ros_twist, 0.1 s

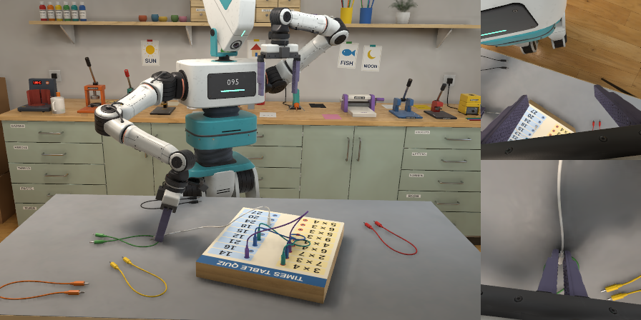R 441 -392 15, -12 -28 -95, 91 -41 0, 10. L 280 120 412, 0 0 -100, 3 100 0, 128. Base. Camera 1657 -728 660, -85 43 -30, 45 89 1

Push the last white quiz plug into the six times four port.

right_twist: {linear: {x: 0.042, y: 0.067, z: 0.000}, angular: {x: 0.00, y: 0.01, z: 0.12}}
right_gripper: {position: 0.000}
left_twist: {linear: {x: 0.008, y: -0.007, z: 0.000}, angular: {x: 0.00, y: 0.00, z: -0.10}}
left_gripper: {position: 0.128}
cmd_vel: {linear: {x: 0.023, y: 0.000}, angular: {z: -0.18}}
